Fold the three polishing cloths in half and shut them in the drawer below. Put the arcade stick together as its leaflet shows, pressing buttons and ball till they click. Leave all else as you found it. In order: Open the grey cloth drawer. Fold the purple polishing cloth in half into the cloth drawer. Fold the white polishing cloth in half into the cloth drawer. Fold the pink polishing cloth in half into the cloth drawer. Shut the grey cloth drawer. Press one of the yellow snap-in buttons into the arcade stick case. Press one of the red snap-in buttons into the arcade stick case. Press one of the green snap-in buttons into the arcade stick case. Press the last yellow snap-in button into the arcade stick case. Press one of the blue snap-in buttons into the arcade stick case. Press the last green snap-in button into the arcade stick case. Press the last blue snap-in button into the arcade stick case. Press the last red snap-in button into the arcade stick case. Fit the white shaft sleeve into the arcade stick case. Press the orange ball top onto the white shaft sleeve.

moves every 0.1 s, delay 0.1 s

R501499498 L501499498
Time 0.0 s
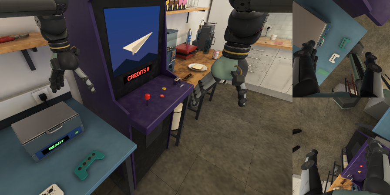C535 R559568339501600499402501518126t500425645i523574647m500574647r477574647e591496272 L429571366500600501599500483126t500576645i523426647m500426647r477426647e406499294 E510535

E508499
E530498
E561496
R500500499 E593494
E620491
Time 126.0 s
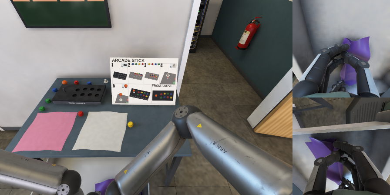C545 R488690271500598518499518402000t500499640i523490640m500509648r477490641e531586307 L447689272500599517502483599000t500507644i523510640m500491648r477504644e378587282 E500545

R500500497 L497500497
hold
hold
hold
Rt500512492i500502501m500482492r500500499 Lt500479487i500497501m500519492r500504497
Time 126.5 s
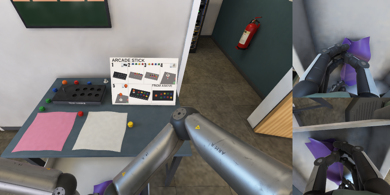C545 R487690270500598518499518402000t500499640i523490640m500509648r477490641e530587307 L446690271501599517502483598000t500507644i523510640m500491648r477504644e376587280 E500545

Rt500499499i500514504m500494496r500513503 Lt500493494i500486504m500507495r500492500
Rt500484504i500524506m500509499r500523505 Lt500509500i500476506m500493498r500481503
Rt500479504i500527505m500513499r500527505 Lt500516501i500473505m500489498r500483502
Rt500481504i500520503m500510499r500521503 Lt500518502i500482503m500488499r500481502
Rm500507499 Lt500511501i500489501m500492500
Lr500493501
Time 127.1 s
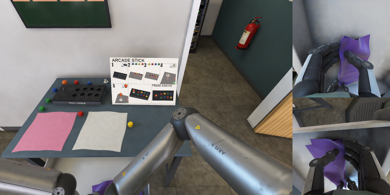C545 R487691271501598518499518402017t500483644i523516646m500518647r477515646e530587307 L446690271500598517502483598019t500518645i523484646m500482646r477486646e376587280 E500545

Lt500501500
Rr500501500
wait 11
R502499499 L503499499
hold
hold
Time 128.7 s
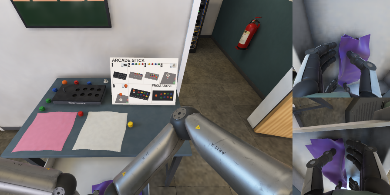C545 R488690271501598517499518402026t500477645i523521647m500521646r477521647e531587307 L447689271501598517502483598027t500523645i523479646m500479646r477479647e377587280 E500545

hold
R501494499t500498500i500502500m500502500r500502500 L501494499t500502500i500497500m500498500r500498500
R501488499t500495500i500506500m500505500r500506500 L501487499t500505500i500494500m500495500r500494500
R501483499t500491500i500509500m500508500r500509500 L501482499t500508500i500491500m500492500r500491500
R500479500 L501480500t500507500
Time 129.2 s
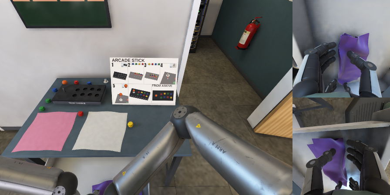C545 R488688271501598518499518402029t500476645i523523647m500523646r477523647e531585307 L447687271501598517502483598030t500524645i523477646m500477646r477477647e377587281 E500545

R499477505498500500500 L500478506498499500500
R499476512496500500500e509473512 L499476513496499501500
R499476519495500501500e513463515 L498476519495500501500
R499476523494500500500 L498476523494500501500
R497476524493500500500 L498476525493500501500
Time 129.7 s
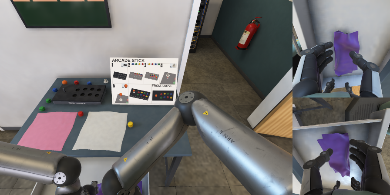C545 R487675277500599512499512401043t500468645i523530647m500529646r477530647e536570314 L446674277501599512501488599043t500531645i523470646m500470646r477470647e378576287 E500545

R498477524493500500500 L499477524493500500500
R498479526494500500500 L499479525494500500500e498475505
R498480527495500501500 L498480527495500501500e501472509
R498483528 L498483528497500500500e502475506
R498485529499500500500 L498485529
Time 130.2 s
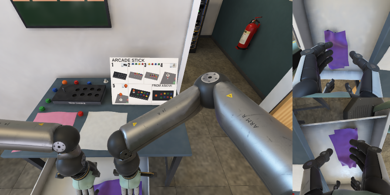C545 R486664289500600501499501400043t500468645i523530647m500529646r477530647e546562317 L445663290500600501501499600043t500531645i523470646m500470646r477470647e377565290 E500545

R497487527 L497488528
R498489525 L497489525
R498491521 L498491521e505486505
R499493518 L499493518e505484506
R500494513 L500494514e504490504
